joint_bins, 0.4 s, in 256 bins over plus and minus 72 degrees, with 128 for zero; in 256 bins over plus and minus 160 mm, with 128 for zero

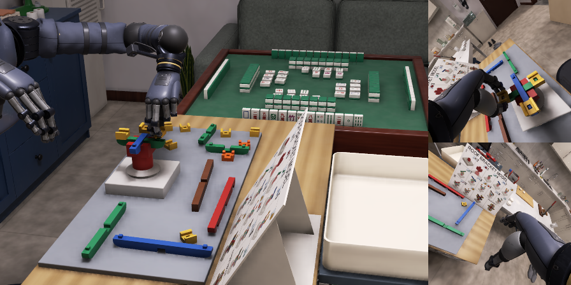R joints 92 78 -51 123 87 -98 43, 424 -334 329, 0 0 -100, 100 0 0, 96, tips 15 -12 123, 21 106 124, 4 106 125, -13 107 122, -28 104 102. L joints 80 42 -71 98 105 -69 -34, 510 83 166, 0 -4 -100, -6 100 -4, 25, tips 15 -24 125, 24 -63 126, 6 -66 126, -10 -43 56, -22 -42 51. Torso joints 610. Camera 1033 -1199 743, -26 87 -41, 96 28 -2

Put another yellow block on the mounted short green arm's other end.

128 128 128 128 128 128 128 255 128 128 128 128 128 128 128 128 128 128 128 128 128 128 128 129 128 127 130 124 130 137 28 129 128 128 128 128 128 128 128 128 128 128 128 128 128 128 128
